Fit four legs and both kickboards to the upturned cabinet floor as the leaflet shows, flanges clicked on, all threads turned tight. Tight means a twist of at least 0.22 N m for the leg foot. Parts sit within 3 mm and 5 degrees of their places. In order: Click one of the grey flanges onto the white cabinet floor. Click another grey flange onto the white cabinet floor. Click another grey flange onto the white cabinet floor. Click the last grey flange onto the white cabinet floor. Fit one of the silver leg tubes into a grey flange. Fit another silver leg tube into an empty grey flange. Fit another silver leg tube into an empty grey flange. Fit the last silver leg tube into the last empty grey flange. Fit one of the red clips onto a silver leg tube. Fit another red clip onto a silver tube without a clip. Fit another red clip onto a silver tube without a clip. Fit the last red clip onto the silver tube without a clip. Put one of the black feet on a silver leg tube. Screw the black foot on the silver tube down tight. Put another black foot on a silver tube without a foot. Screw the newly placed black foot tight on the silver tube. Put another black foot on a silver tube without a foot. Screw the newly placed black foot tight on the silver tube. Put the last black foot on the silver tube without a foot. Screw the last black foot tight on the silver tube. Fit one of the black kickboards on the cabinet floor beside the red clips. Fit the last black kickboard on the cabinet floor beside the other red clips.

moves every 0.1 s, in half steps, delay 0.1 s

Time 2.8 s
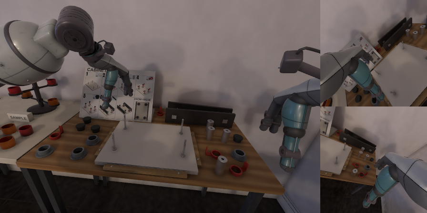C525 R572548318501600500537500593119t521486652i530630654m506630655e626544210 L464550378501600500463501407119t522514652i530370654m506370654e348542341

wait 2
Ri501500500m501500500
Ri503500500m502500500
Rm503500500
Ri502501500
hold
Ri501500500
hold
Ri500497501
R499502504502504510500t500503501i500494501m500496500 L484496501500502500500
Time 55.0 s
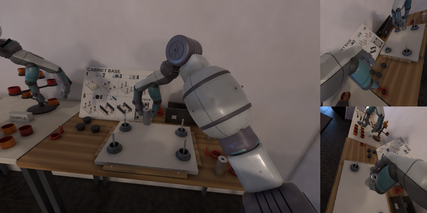C525 R488561372502600501414501550021t521537653i534579654m509577654e568576292 L399552381501600500430501428052t521478654i534406655m509406654e300530288

R380514475500482502500e474466528
R401522479500486502500e465496522
R429528487501490504500e466516514
R461524494
R486512498500498502500
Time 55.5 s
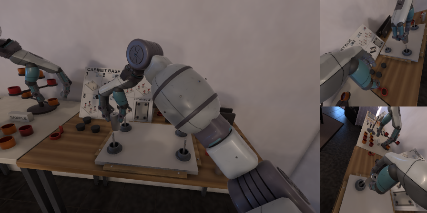C525 R461565366502600500408501538021t521537653i534579654m509577654e561571299 L399552381501600500430501428052t521478654i534406655m509406654e300529288

hold
hold
R500500500
hold
R500502498
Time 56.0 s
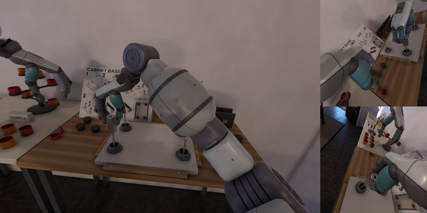C525 R459567365501600501407501537021t521537653i534579654m509577654e560572299 L400552381501600500430501428052t521478654i534406655m509406654e300530288

R499504496
R499506496
R500506498
R500506500
R500510500
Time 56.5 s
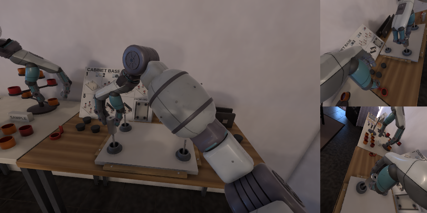C525 R459568365501600501407501537021t521537653i534579654m509577654e560573298 L400552381501600500430501428052t521478654i534406655m509406654e300530288

R500510500
R500510500
R500506500
hold
hold
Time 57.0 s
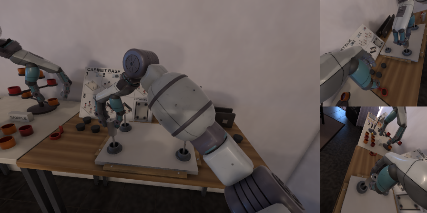C525 R459571365501600501407501537021t521537653i534579654m509577654e560574298 L400552381501600500430501428052t521478654i534406655m509406654e300530288

hold
R500516500
R502532500
R502550500
R502554500
R500556500
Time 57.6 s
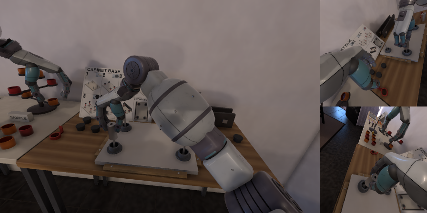C525 R459576365501600501407501537021t521537653i534579654m509577654e560577296 L400552381501600500430501428052t521478654i534406655m509406654e300530288

R500550500
R500538500
R500526498
R500512498
hold
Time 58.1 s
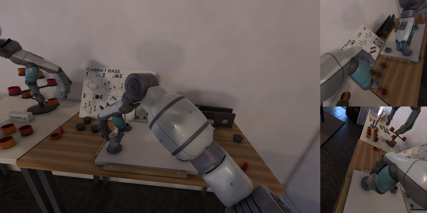C525 R459587365501600501407501537021t521537653i534579654m509577654e561584292 L400552381501600500430501428052t521478654i534406655m509406654e300530288

hold
Rt502515496i499492498m500494498
Rt501500500i500499500m500499500
Rt500499500i500501500m500501500
hold
Rt500500499i500501500m500501500
Ri500501500m500501500
Rt500497500i500504500m500504500
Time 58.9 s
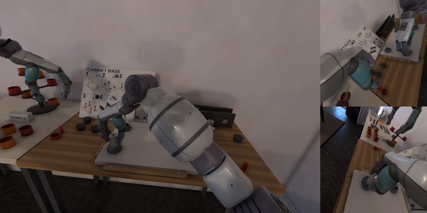C525 R459588365501600501407501537026t521534653i534581655m509579654e561584292 L400552381501600500430501428052t521478654i534406655m509406654e300530288

Rt500496500m500504499
Ri500502500
Rt500499500m500503500
Rm500502501
Rt500501501i500501500
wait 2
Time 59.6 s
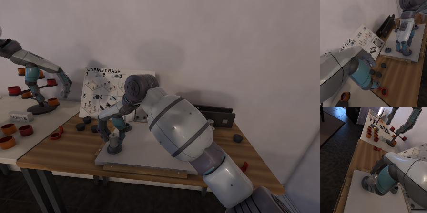C525 R459588365501600501407501537034t521531653i534585655m509585654e561584292 L400552381501600500430501428052t521478654i534406655m509406654e300530288

hold
R500476500
R502448500
R506416499
R518406497500502500500t500498500i500501500m500502500
R555422491500508500500t500496500i500503500m500504500
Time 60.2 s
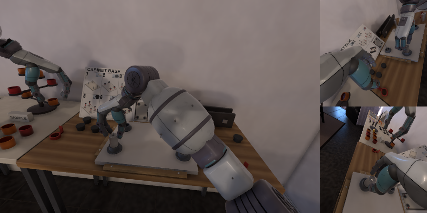C525 R460579365501600501407500537034t521531653i534585655m509585654e561580295 L400552381501600500430501428052t521478654i534406655m509406654e300530288

R596452482500514500500e568476469
R622478476498518500500
R628488475498520500500
R624498476498518500500
R622502476500518498500
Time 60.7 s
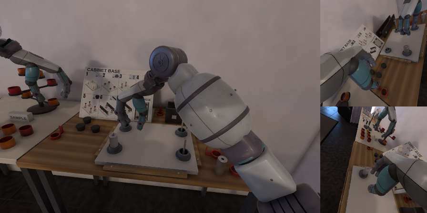C525 R482567360500600501412500548041t521527653i534588655m509589654e576575287 L400552381501600500430501428052t521478654i534406655m509406654e300529288

R622506476500518498500
R624508476498518498500
R624508476498518500500
R624512478498518500500
R622514478500518500500
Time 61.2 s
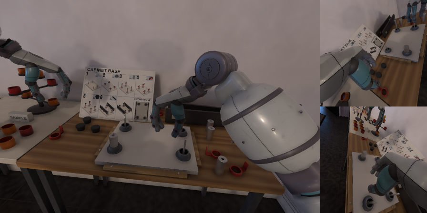C525 R513568355500600500421500561041t521527653i534588655m509589654e594577268 L400552381501600500430501428052t521478654i534406655m509406654e300529288

R622518476500518498500e557496414
R622520476500518498500e553494413
R620522477500518498500e547496413
R612528478500516500500e538500419
R598532480498514500500
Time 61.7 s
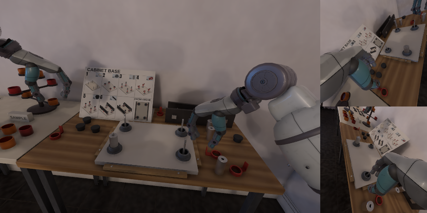C525 R544572349500600501432499573041t521527653i534588655m509589654e608577246 L400552381501600500430501428052t521478654i534406655m509406654e300529288

R573534486498510500500
R545532493500508498500
R522522497
hold
hold
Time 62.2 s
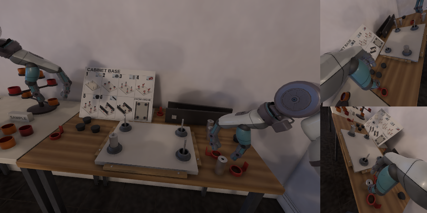C525 R561580346500600500438500579041t521527653i534588655m509589654e613578233 L400552381501600500430501428052t521478654i534406655m509406654e300530288

hold
R500514502
R500528502
R500540502
R500542500
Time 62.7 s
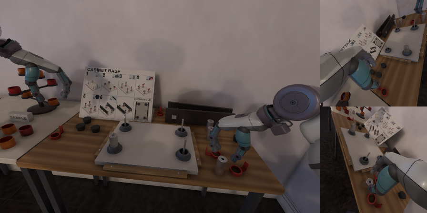C525 R561583346500600500438500579041t521527653i534588655m509589654e613579232 L400552381501600500430501428052t521478654i534406655m509406654e300530288

R500540500
R500536500t500503500i500498500m500499500
R502526500t501504500i500499500
R500522500t501510498i499496499m500496499
Rt500501500i500499500m500498500
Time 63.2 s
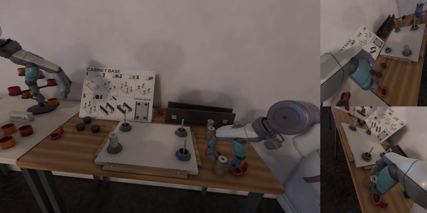C525 R561592346500600500438500579038t521529653i534587655m509588654e612583229 L400552381501600500430501428052t521478654i534406655m509406654e300530288

Rt500498500
Rt499496501
R500500500t500502500i500498500m500498500
Rt500506500i500494500m500494500
Rt500510500i500491500m500491500
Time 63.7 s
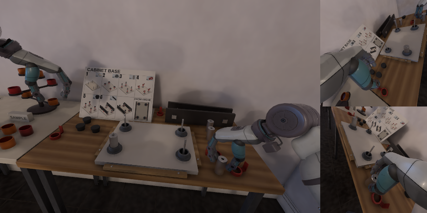C525 R561593346500600500438500579033t521532653i534585654m509585654e612584228 L400552381501600500430501428052t521478654i534406655m509406654e300530288

Rt500504500i500489500m500490500
Rt501504498i499499499m500499499
Rt502517495i498495498m500496497
Rt504530490i498490496m499491495
Rt503530489i498486495m499488494
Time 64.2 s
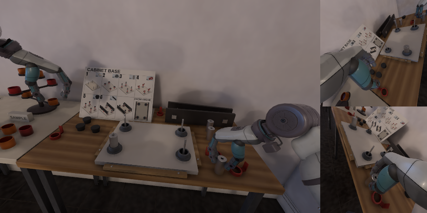C525 R561593346500600500438500579023t522537653i533580655m509580654e612584228 L400552381501600500430501428052t521478654i534406655m509406654e300530288

Rt503530489i498483494m499485494
hold
hold
hold
R500478500
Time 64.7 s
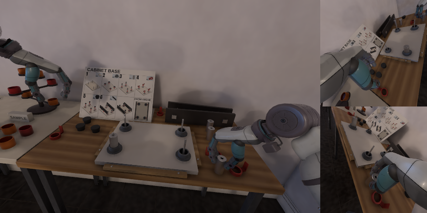C525 R561593346500600500438500579021t521538652i534580654m508579654e612584228 L400552381501600500430501428052t521478654i534406655m509406654e300530288

R496454501
R483428509
R466418516
R445416525
R428420532
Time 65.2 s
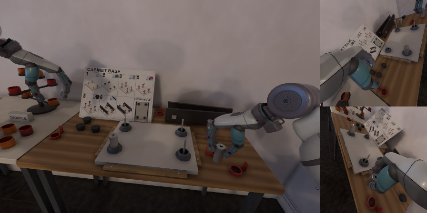C525 R557579348500600500438500579021t521538652i534580654m508579654e611580235 L400552381501600500430501428052t521478654i534406655m509406654e300530288

R417430536
R413438538
R415456538
R421472535e466484566
R441498526e476496538
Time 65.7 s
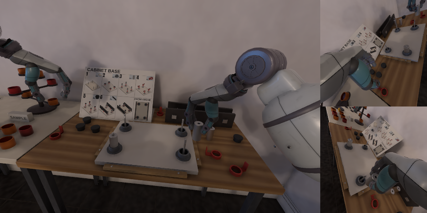C525 R536564357501600500438501579021t521538652i534580654m508579654e604573257 L399552381501600500430501428052t521478654i534406655m509406654e300530288

R466516514
R488518504
R496508501
hold
hold
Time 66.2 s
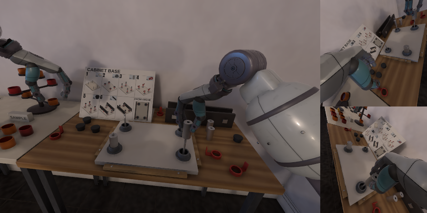C525 R529566360501600500438500579021t521538652i534580654m508579654e600574262 L400552381501600500430501428052t521478654i534406655m509406654e300529288

hold
R502502498
R500506498
R500508498
R498510498
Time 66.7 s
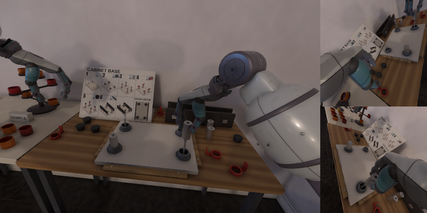C525 R529567360501600500438500579021t521538652i534580654m508579654e600574262 L400552381501600500430501428052t521478654i534406655m509406654e300529288

R500510498
R500512500
R502512500
R500512500
R500508500
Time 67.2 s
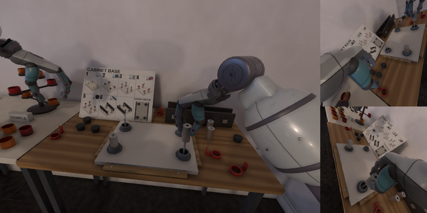C525 R529570359501600500438500579021t521538652i534580654m508579654e600576260 L400552381501600500430501428052t521478654i534406655m509406654e300529288

hold
hold
hold
R500516500
R502532500
R502552500
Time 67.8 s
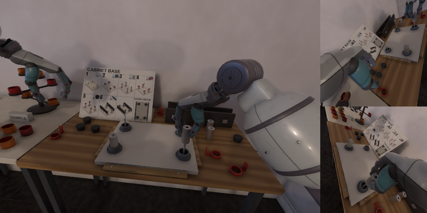C525 R529572359501600500438500579021t521538652i534580654m508579654e600577260 L400552381501600500430501428052t521478654i534406655m509406654e300529288

R502556500
R500556500
R500548500
R498538500
R500528500
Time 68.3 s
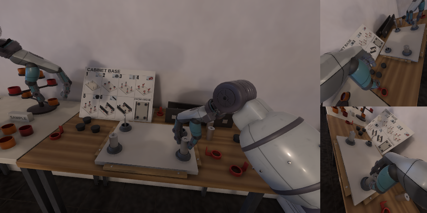C525 R529585359501600500438500579021t521538652i534580654m508579654e600583255 L400552381501600500430501428052t521478654i534406655m509406654e300529288

R500514500
hold
hold
hold
R500500500
hold
hold
hold
R500500500
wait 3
Rt503521494i498488497m500490497
Rt501506498i499496499m500497499
Rt500499500i500501500m500500499
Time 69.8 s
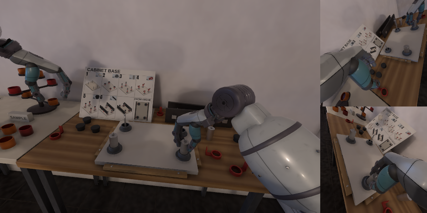C525 R529588359501600500438500579021t521538653i534580654m508579654e600585254 L400552381501600500430501428052t521478654i534406655m509406654e300529288

Rm500501500
Ri500501500m500501500
Rt500500499i500501500m500501500
Rt500498500i500503500m500503500
Rt500497500i500504500m500504500
Rt500497500i500502500
Rt500497500m500501500
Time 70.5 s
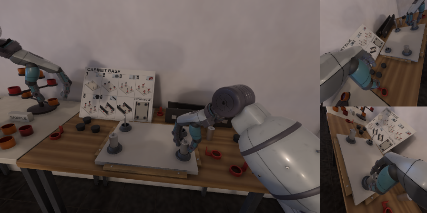C525 R529588359501600500438500579029t521534653i534584654m508583654e600585254 L400552381501600500430501428052t521478654i534406655m509406654e300529288

hold
Ri499500500
Rm501500500
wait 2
R500480500
R500456502
R505426505t501500501m500501501
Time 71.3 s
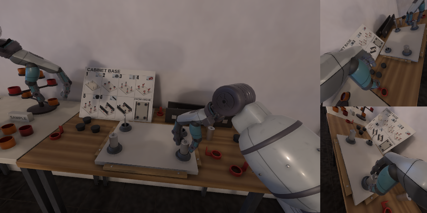C525 R529585359501600500438500579033t521531653i533585654m509585654e600584254 L400552381501600500430501428052t521478654i534406655m509406654e300529288

R514420512t501497501i500503501m500503501
R541444538t500496500i500504500m500504500
R567482566t500497500
R586510581498500502500
R589516585500500502500
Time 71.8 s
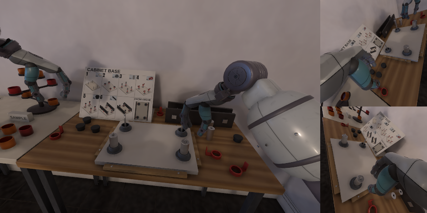C525 R539573369500600500438500579041t521528653i533588654m509588654e599576261 L399552380501600500430501428052t521478654i534406655m509406654e300529288

R586520583
R584520580
R579522574
R572524567
R555524554
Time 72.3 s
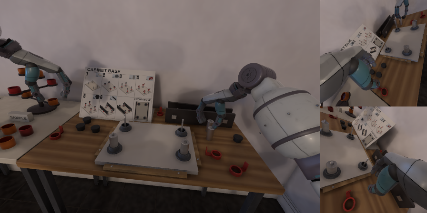C525 R560578388499600499438500578041t521527653i533589654m509589654e596572269 L399552381501600500430501428052t521478654i534406655m509406654e300529288

R538520536
R519512519
R507504507
R500500500502500500500
hold
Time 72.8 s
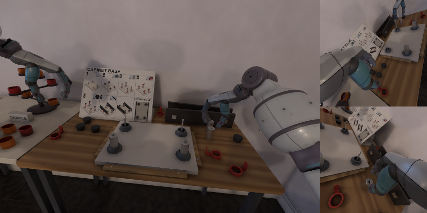C525 R567581395500600500438500579041t521527653i533589654m509589654e593570273 L400552381501600500430501428052t521478654i534406655m509406654e300529288

hold
R500518500e505504493
R500534498502500498500
R500548498
R500548498t500502500i500499500m500499500
